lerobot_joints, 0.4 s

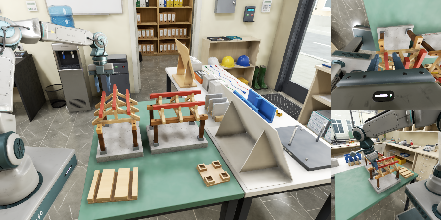R joints 70 -34 122 88 18 82 -55, 245 446 235, 7 -24 -97, 97 26 0, 38. Torso joints 525. Base. Camera 606 -452 637, -6 87 -49, 100 7 0
{"j1.pos": 70.4, "j2.pos": -34.3, "j3.pos": 122.2, "j4.pos": 88.3, "j5.pos": 17.8, "j6.pos": 81.8, "j7.pos": -54.7, "grip.pos": 34, "t1.pos": 524.5, "forward.pos": 0.0, "left.pos": 0.0, "turn_left.pos": 0.0}

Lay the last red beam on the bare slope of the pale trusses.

{"j1.pos": 68.8, "j2.pos": -29.5, "j3.pos": 121.2, "j4.pos": 85.6, "j5.pos": 13.9, "j6.pos": 87.5, "j7.pos": -53.0, "grip.pos": 34, "t1.pos": 524.1, "forward.pos": 0.0, "left.pos": 0.0, "turn_left.pos": 0.0}
